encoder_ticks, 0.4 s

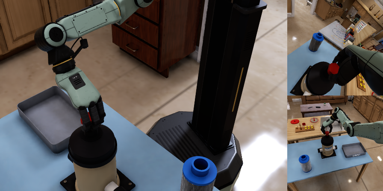R joints -18 49 44 36 -89 -84, 674 328 351, 1 -1 -100, -23 97 -1, 40, tips 19 27 149, 28 86 150, 5 85 150, -16 80 146. Torso joints 842. Camera 903 1094 1155, -35 -65 -67, -88 47 1
1838,2609,2544,2463,1034,1089,40,19,27,149,28,86,150,5,85,150,-16,80,146,842

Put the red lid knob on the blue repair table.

1836,2674,2421,2466,1024,983,25,23,64,137,27,62,143,6,74,147,-16,79,146,842
